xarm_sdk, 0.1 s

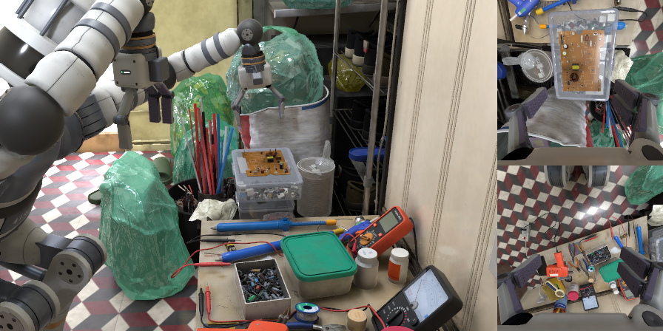R 406 13 401, 0 0 -100, 0 100 0, 120. L 461 552 254, 12 -1 -99, -92 -38 -11, 106. Camera 827 -745 722, -27 87 -41, 96 29 -1
right.set_servo_cartesian([406.0, 12.9, 400.7, 180.0, 0.0, -180.0])
right.set_gripper_position(850)
left.set_servo_cartesian([460.7, 552.5, 254.5, -173.7, -3.1, -68.1])
left.set_gripper_position(752)

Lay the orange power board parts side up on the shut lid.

right.set_servo_cartesian([406.2, 12.8, 400.5, 179.9, 0.1, -180.0])
left.set_servo_cartesian([458.4, 551.1, 260.6, -173.9, -3.1, -67.7])
left.set_gripper_position(850)
